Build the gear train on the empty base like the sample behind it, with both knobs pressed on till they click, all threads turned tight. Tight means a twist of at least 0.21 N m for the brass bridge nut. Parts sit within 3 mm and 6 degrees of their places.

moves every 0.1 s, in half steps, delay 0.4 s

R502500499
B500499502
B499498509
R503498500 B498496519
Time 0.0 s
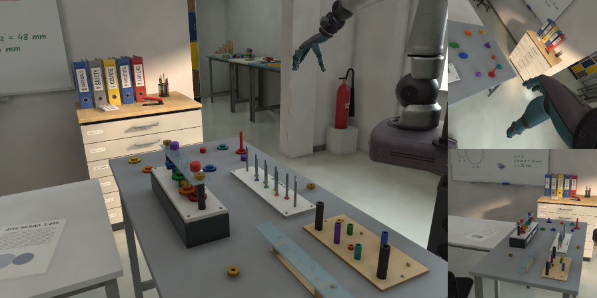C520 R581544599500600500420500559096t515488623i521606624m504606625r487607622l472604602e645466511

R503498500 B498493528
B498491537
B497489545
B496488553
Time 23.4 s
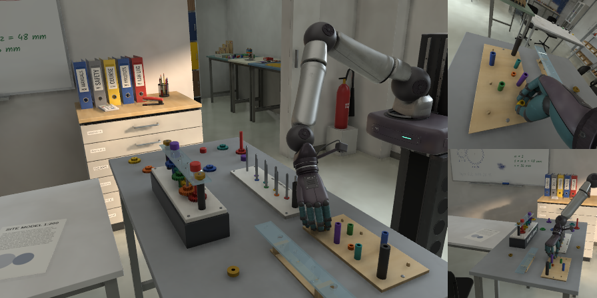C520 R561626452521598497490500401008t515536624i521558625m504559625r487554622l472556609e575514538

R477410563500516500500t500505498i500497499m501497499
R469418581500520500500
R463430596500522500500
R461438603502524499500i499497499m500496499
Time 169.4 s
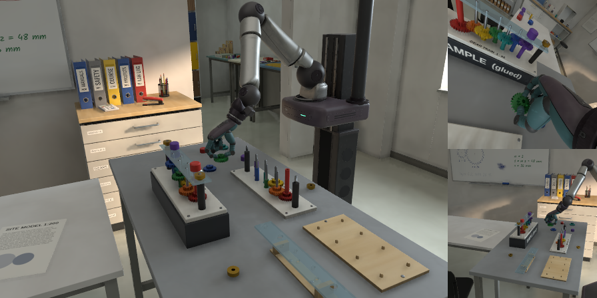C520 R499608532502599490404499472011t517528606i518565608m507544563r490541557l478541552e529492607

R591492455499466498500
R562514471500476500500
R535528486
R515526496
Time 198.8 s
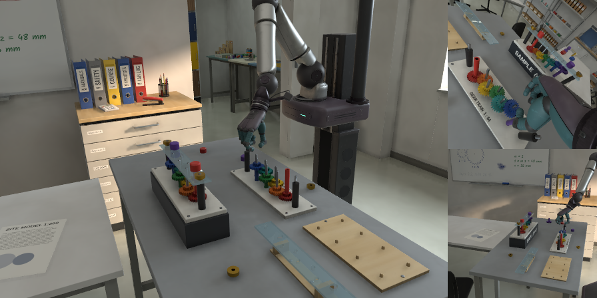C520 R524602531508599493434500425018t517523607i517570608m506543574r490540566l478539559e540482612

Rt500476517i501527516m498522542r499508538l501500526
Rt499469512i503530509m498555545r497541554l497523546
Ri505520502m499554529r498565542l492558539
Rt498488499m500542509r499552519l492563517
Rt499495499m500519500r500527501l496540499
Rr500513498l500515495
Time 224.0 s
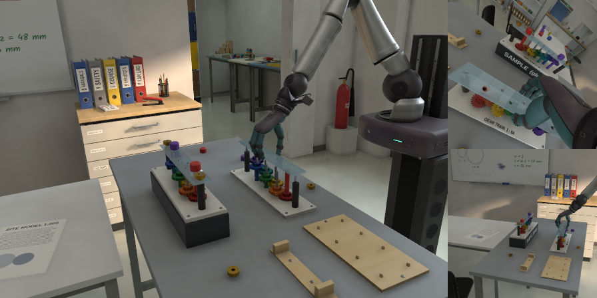C520 R533600516503600492409500459045t515516624i521576625m504576625r488577621l472573609e603479561

hold
hold
hold
hold
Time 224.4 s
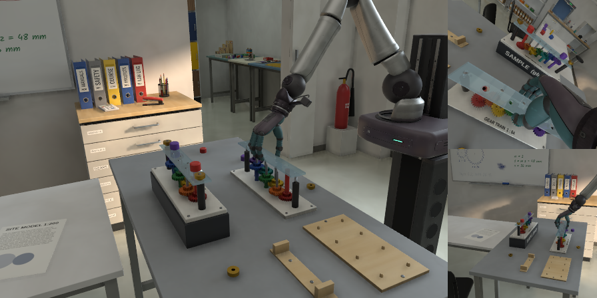C520 R533601515505600493409502458045t515516624i521576625m504576625r488577621l472573609e601479558

hold
Rt501515498i499493499r500499500
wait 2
R500498503
R501496504500502500500
hold
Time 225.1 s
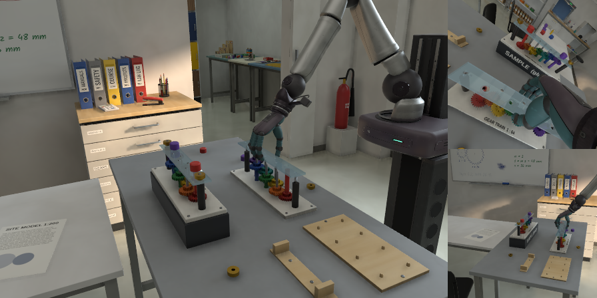C520 R533601516505600493409502458045t515516624i521576625m504576625r488577621l472573609e601479558

hold
R501498502
hold
hold
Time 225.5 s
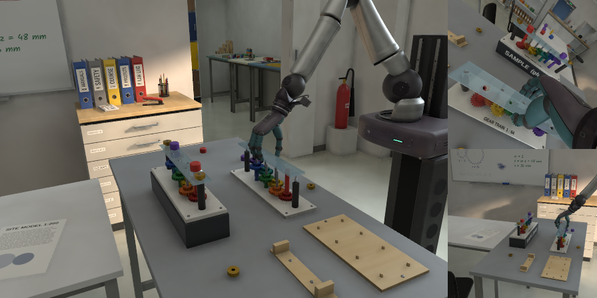C520 R533601516505600493409502458045t515516624i520576625m504577625r488577622l472573609e602479558

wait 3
R503498500500498500500
R503500497
hold
R504498499498498501500
R503498500
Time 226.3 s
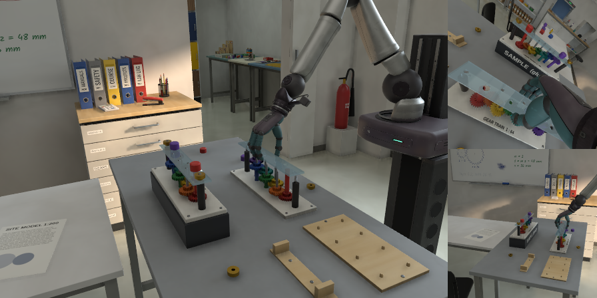C520 R532601516505600493409502458045t515516624i520576625m504577625r488577622l472573609e602479558

hold
R501498502500500500500
hold
hold
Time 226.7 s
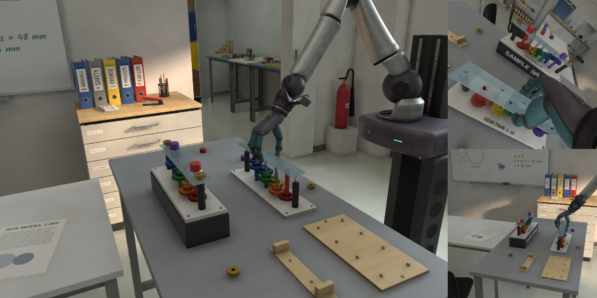C520 R533601516505600492410501457045t515516624i520576625m504577625r488577622l472573609e601480559

hold
hold
hold
hold
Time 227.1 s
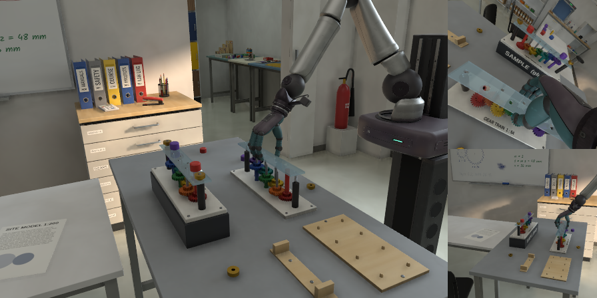C520 R533601516505600492410501457045t515516624i520576625m504577625r488577622l472573609e601480559

R503500500
R503504500
R503510500
R503512500
R501512502
R503498500
R501496502
hold
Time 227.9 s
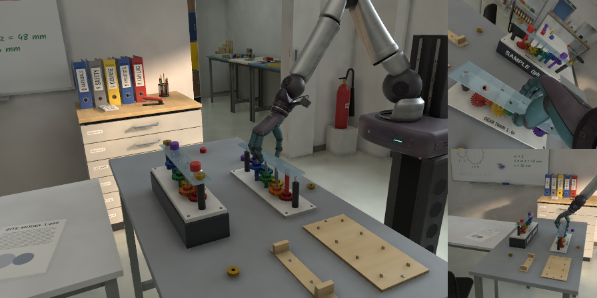C520 R533602516505600492410501457045t515516624i520576625m504577625r488577622l472573609e600481561

hold
hold
hold
hold
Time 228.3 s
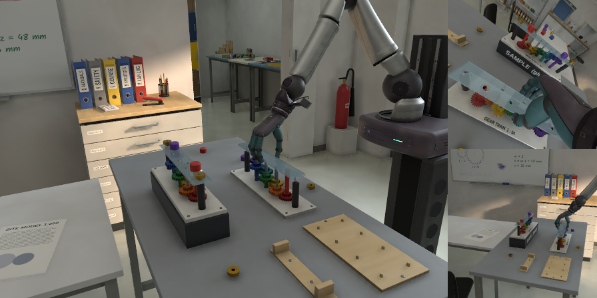C520 R533602516505600492410501457045t515516624i520576625m504576625r488577622l472573609e600481561

R501500502
R503500503
R500500503
hold
R502500499
R503500497
hold
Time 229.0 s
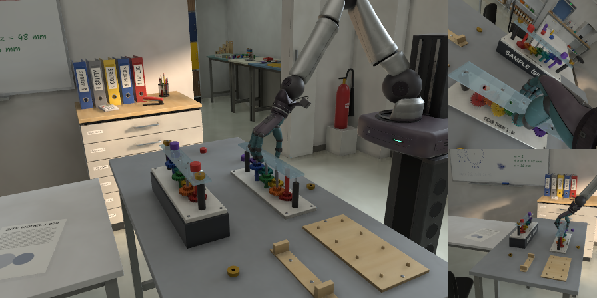C520 R532602516505600492410501457045t515516624i520576625m504576625r488577622l472573609e600481561

R504500499
hold
R504500502
hold
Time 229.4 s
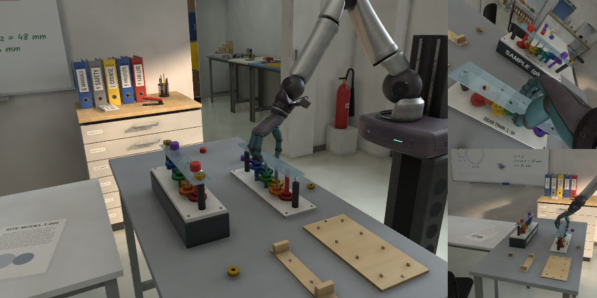C520 R532602516505600492410501457045t515516624i520576625m504576625r488577622l472573609e600481561

R503500503
hold
R501500502
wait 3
Ri501493500m499495499
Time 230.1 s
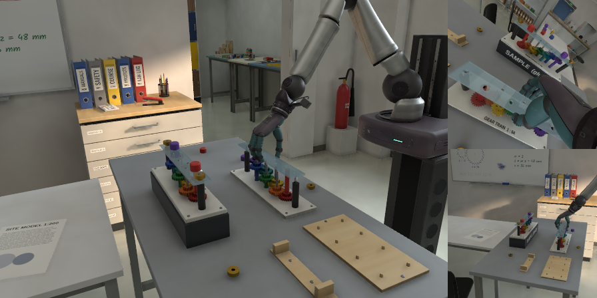C520 R533602516505600492410501457045t515516624i521577626m503576625r488577622l472573609e600481561

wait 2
R500500500
R500500500503500500500
R500502500
R502506499
R502512499
R503516500
R501496502
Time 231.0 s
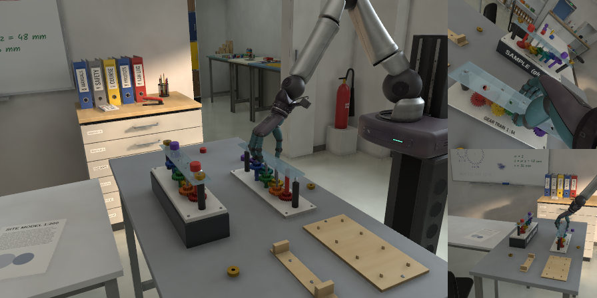C520 R533602516505600493410502457045t516516624i521576626m503576625r488577622l472573609e600480559

hold
hold
hold
hold
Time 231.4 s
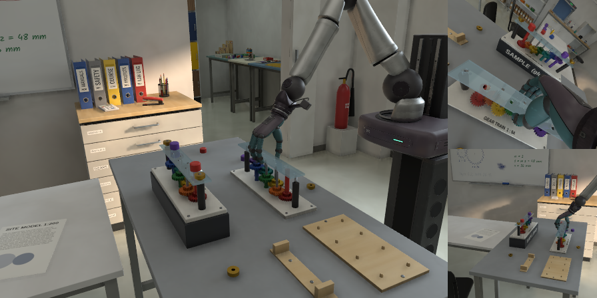C520 R533603516505600494410502457045t516516624i522577626m503576625r488577622l472573609e599481560

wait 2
R501500502
R501502502
R500502500
R502502499
hold
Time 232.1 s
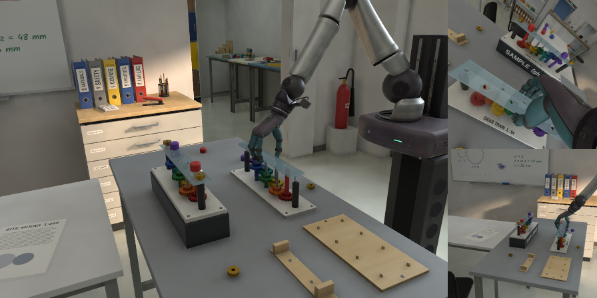C520 R532602516505600494410502457045t516516624i522577626m503577625r488577622l472573609e600480559

R503502497
R504500499
Ri499492498r500499500
R506500500
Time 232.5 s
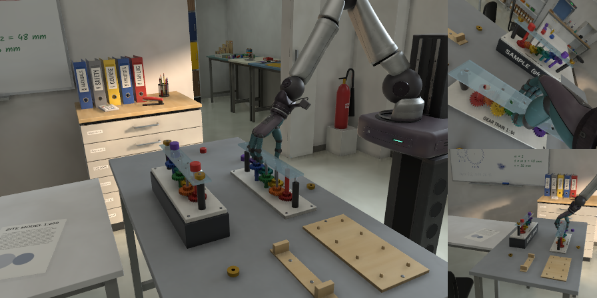C520 R532603516505600494409502458045t516516624i522577626m503577625r488577622l472573609e599481560

hold
R504500505
hold
R501500502
R500500500
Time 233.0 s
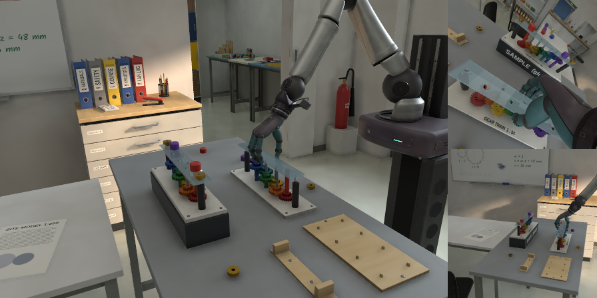C520 R533603516505600494410502457045t515516624i521577625m503577625r488577622l472573609e600481560

hold
hold
hold
hold
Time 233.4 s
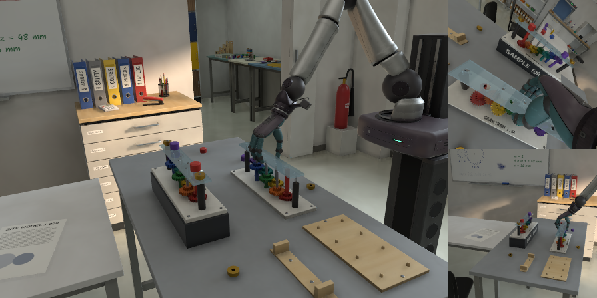C520 R533603516505600494410502457045t516516624i521577625m503576625r488577622l472573609e600481560

R502504499t499515498m501495499
R503510500
R503514500
R501496502
hold
R500492500m500499500r500498500
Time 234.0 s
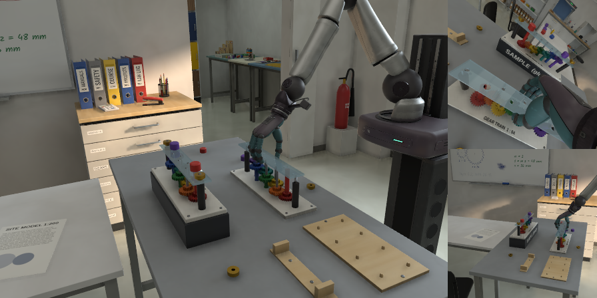C520 R532603516505600494409502458045t515516624i521576625m503576625r488577622l472573609e599481561

Rl501497500
hold
Rr500498500
hold
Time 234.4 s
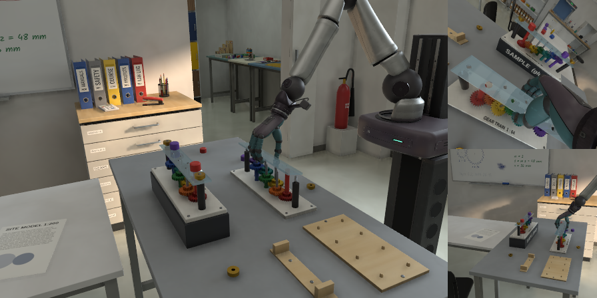C520 R532603516505600494410502457041t515518624i521575625m504573625r488576622l472575609e599481560

R501500502
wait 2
R500500500
R502502499
R503502497
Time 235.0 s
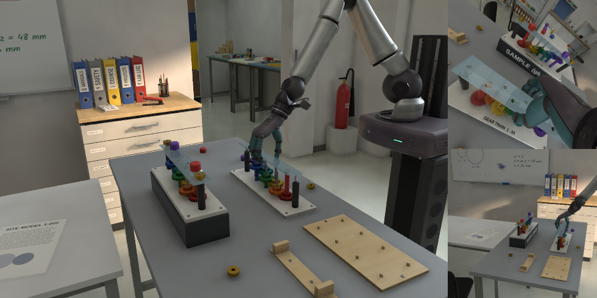C520 R532603516505600494410502457041t515518624i521575625m504573625r488574622l472574609e599481560

R504502499
hold
R506500500
R504500502
R503500503
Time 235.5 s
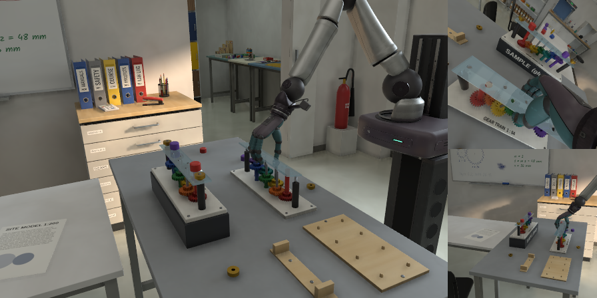C520 R532604516505600494410502457041t515518624i521575625m504573625r488574622l472574609e599481561

hold
hold
R500500500
hold
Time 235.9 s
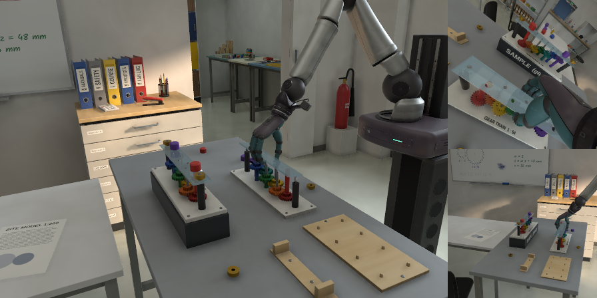C520 R533604516505600494410502457041t515518624i521575625m504573625r488574622l472574609e599481561

hold
hold
R503502500
R503508500
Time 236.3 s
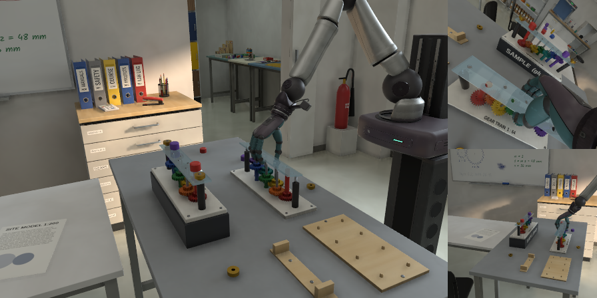C520 R533604516505600494410502457041t515518624i521575625m504573625r488574622l472574609e599482561

R501512502
R501514502r500498500l500498500
R500514500t500514497i500492499m500497499
R503514500m500497500r500498500
R503514500i500492500r500498500l500497500
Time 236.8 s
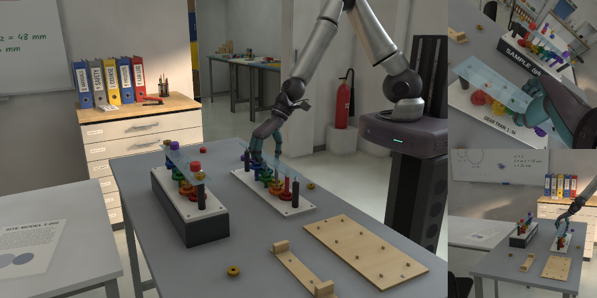C520 R533605516505600494410502457040t515519624i521575625m504572625r488574622l472574609e598482562

R503510500498500501500i500492499m500498500l500496500
Rt500507499m500498500r500498500l500496500
R503498500500500500500t500507499i500494499m500497500l500496500
Rr500498500l501496500
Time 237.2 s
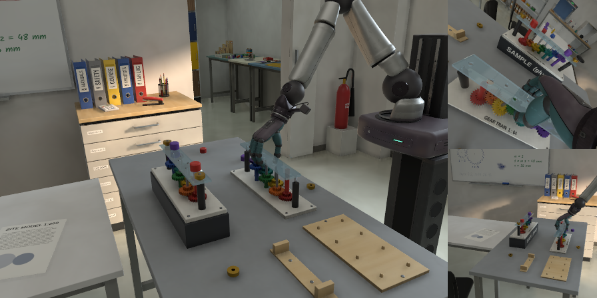C520 R533607516505600494410502457030t515526623i521572625m504570624r488572622l472574609e596485565

Rt500507499l501495500
Rt500508499i500494499r500498500
Ri500493499m500499500
Rr500498500
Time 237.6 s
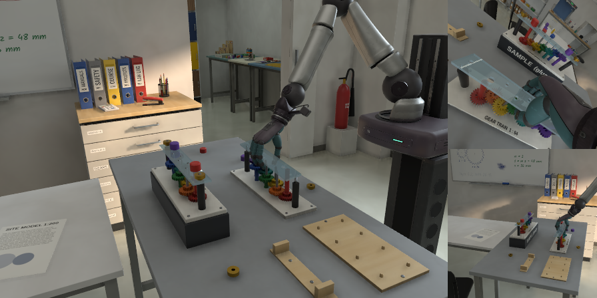C520 R533608516505600494410502457025t515528623i521569625m504567624r488570622l472572609e595486566

R501498502t499508499i500494500
Rt500504500i500497500l500498500
R501496502t500500499i500500499m500501500r500502500l500501500
R501494502t500498499i500502499m500504500r500504500l500503500
Rt500497500i500504500m500506500r500506500l500505500
Rt500486501i500514500m500516500r500515500l498515500
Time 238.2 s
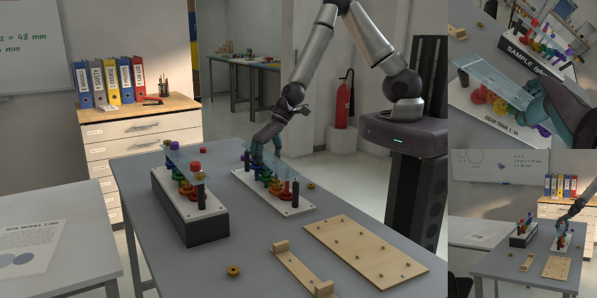C520 R533608516505600494410502457027t515526624i521570626m504566624r488566622l472571609e596485565

Rt500481501i500517500m500516501r500515500l500514500
Rt500486501i500511500r500512500
Rt500494500i500503500
hold
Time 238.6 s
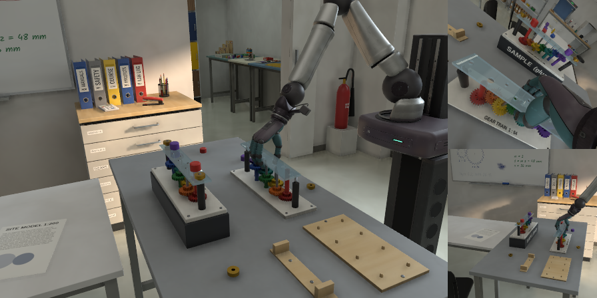C520 R532608516505600494410502457038t516521624i521576625m504573625r488574622l472578610e596485565

Rt500501500
Ri500499500
hold
hold
hold
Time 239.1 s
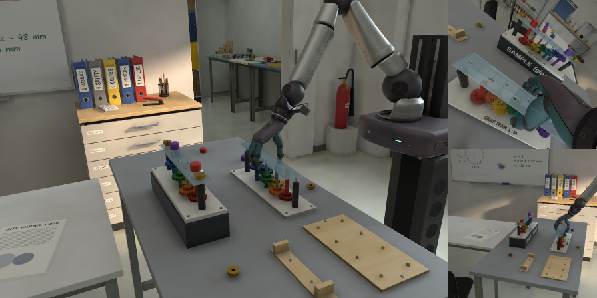C520 R532608516505600494410502457062t515508624i521585625m504585625r488586622l472588609e596485565

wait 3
R501490502498506501500t500499500i500501500m500501500r500501500
R500480506497510503500m500502500r500502500l500501500
R499472508497514503500
R499472508497514503500
R498480504498510501500
hold
hold
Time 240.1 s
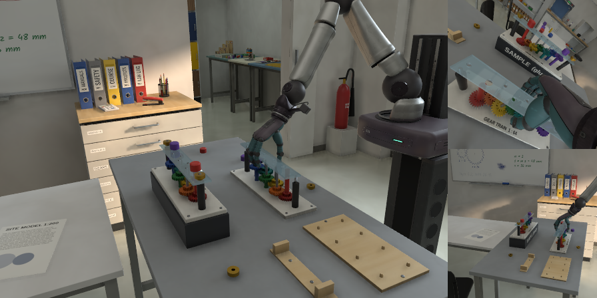C520 R532605517504600492408500462064t515507624i521586625m504586625r488587622l472589609e598483565

R503500500t500507500i500493500m500494500r500494500l500497500
Rt500513500i500487500m500488500r500488500l500490500
Ri500487500m500488500r500488500
Rt500511500i500489500m500488500r500488500
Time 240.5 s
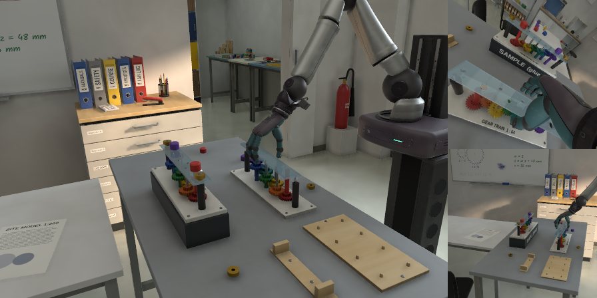C520 R532603517503600491406500466064t515507624i521586625m504586625r488587622l472589609e600482563

Rt500502500i500499500m500501500r500499500l500496499
Rt500509499i500498499m500502499r500499500
Rt501516497i500497499m501501499r500499499
Ri500494499m501498499r500498499
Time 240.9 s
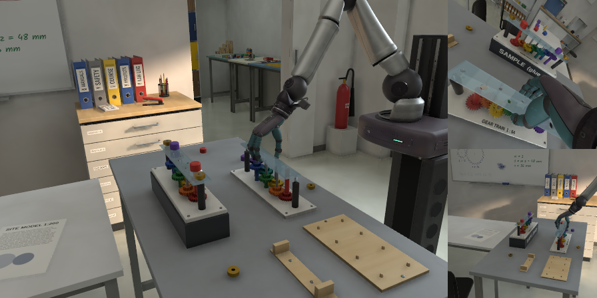C520 R532603517503600491406500466046t515514625i521576626m504576626r488576622l473579610e600482563

Rt500515497i500491499m500494499l500497500
Rt500514498r500498500
hold
hold
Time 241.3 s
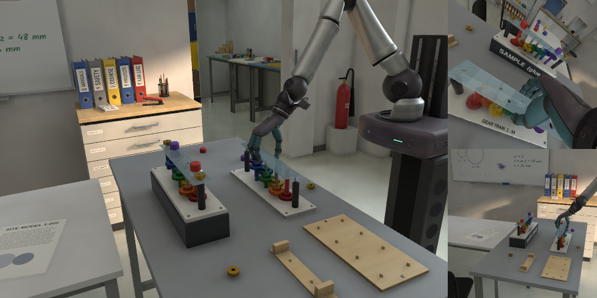C520 R532603517503600491406500466046t516517624i521577625m504578625r488577622l473576609e600482563

Rm500496499
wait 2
R501496502
R503492500
R504492499500494500500
R506494495500490500500
R506498495500486500500
R508498494500486500500
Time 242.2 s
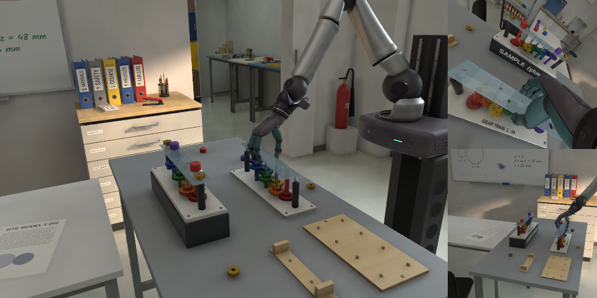C520 R532603517503600491406500466045t516516624i521576625m504577625r488577622l473573609e600481563

R506498498500490500500
hold
hold
hold
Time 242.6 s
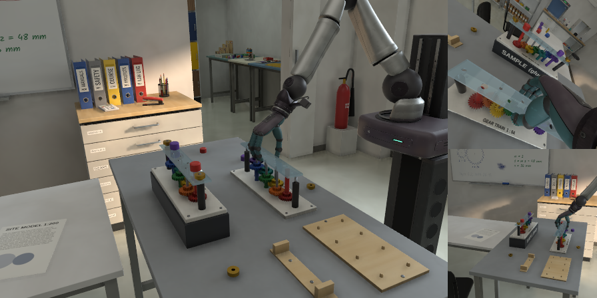C520 R532602516504600492408500460045t516516624i521576625m504577625r488577622l473573609e601481563

R502498499
Rt499515498r500498499
hold
hold
hold
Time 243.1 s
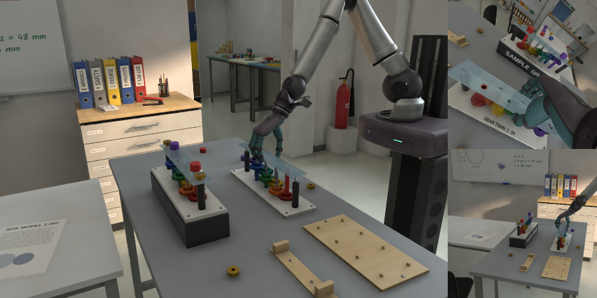C520 R533602516504600492410500457045t516516624i521576625m504577625r488577622l473573609e601481563

hold
R502500499500498500500
R502504499
R502508499
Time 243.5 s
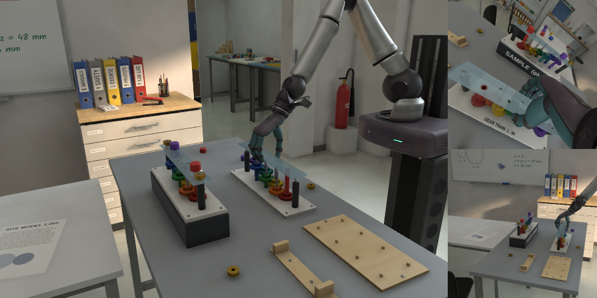C520 R533602516504600492410500457045t515516624i521576625m503577625r488577621l473573609e601481563

R503510500
R503512500
R503496500
hold
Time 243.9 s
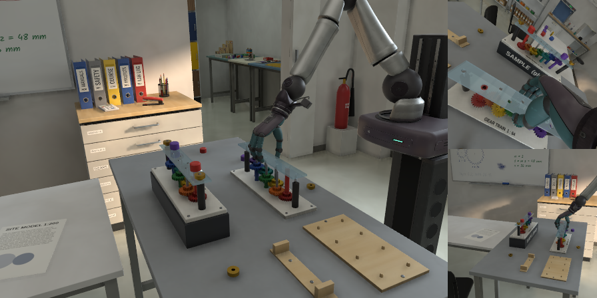C520 R533603515504600492410500457045t515516624i521576625m504577625r488577621l473573609e600482563

hold
hold
R501498502
hold
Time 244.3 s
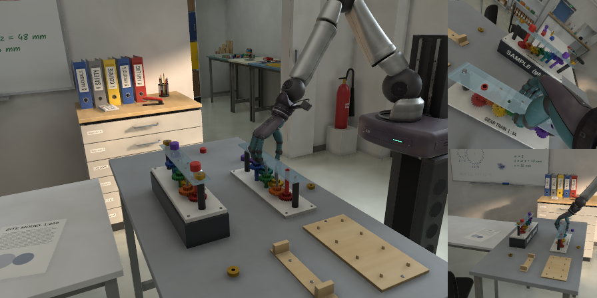C520 R533603515504600492410500457045t515516624i521576625m503577625r488577621l473573609e600482564

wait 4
R504496502498502501500
R504494502498504501500
R504494502
hold
hold
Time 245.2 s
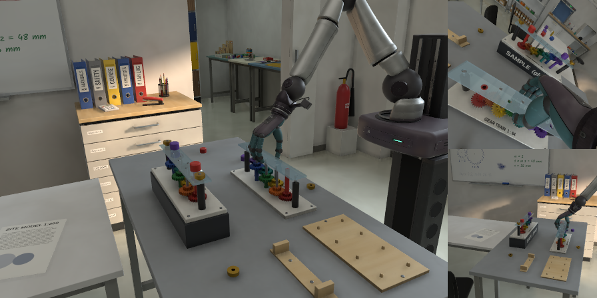C520 R533603515504600492410500457045t515516624i521576625m503577625r488577621l473573609e600482564

R503498500
hold
hold
hold
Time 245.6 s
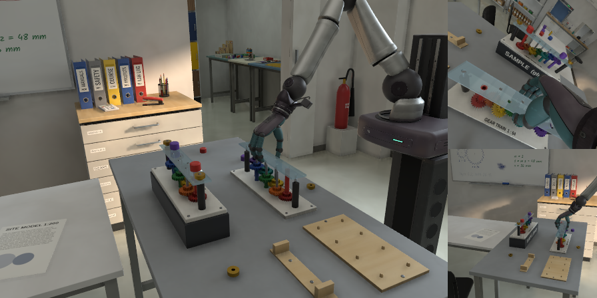C520 R533602515504600491409500458045t515516624i521576625m503577625r488577621l473573609e600482564

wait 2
R503500500
R503506500
R503510500
R501512502t501515498i499491499r501499500
R501510502
R501512502
R503512500
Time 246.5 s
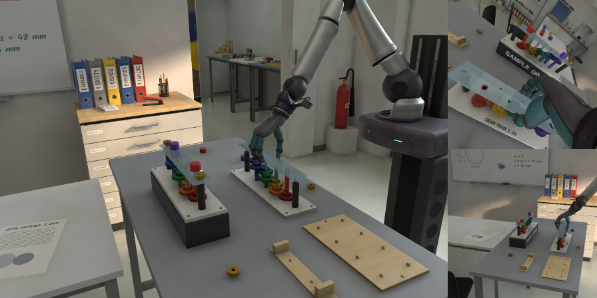C520 R533603515504600491409500458045t515516624i521576625m503577625r488577621l473573609e600483566

R503512500
R503512500
R501512502
R501510502
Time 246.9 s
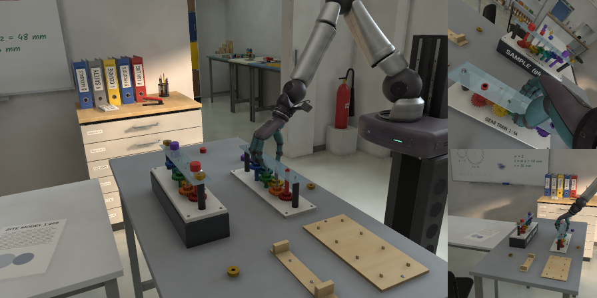C520 R533606515504600491409500458045t515516624i520576626m503577625r488577621l473573609e598485568

R503498500
hold
hold
hold
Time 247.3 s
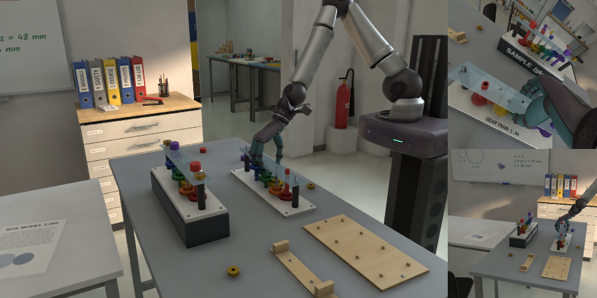C520 R533608515504600491409500458045t515516625i520576626m503577625r488577621l473573609e596488570

R501498502
hold
hold
hold
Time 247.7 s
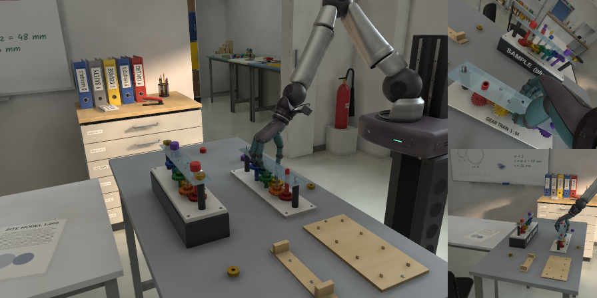C520 R533608515504600491409500458045t515516625i520576626m503577625r488577621l473573609e596487570

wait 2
R503500500
R503504500t501512498i500493499m500497500r500499500
Rt500504500i500498500m500499500r500499500
R501502502t500499500i500501500m500501500r500501500l500501500
Rt500497500i500503500m500503500r500503500l500504500
R503500500t500495500i500505500m500505500r500506500l500506500
R503500500t500492500i500509500m500508500r500508500l500511500
Rt500494500i500506500m500506500
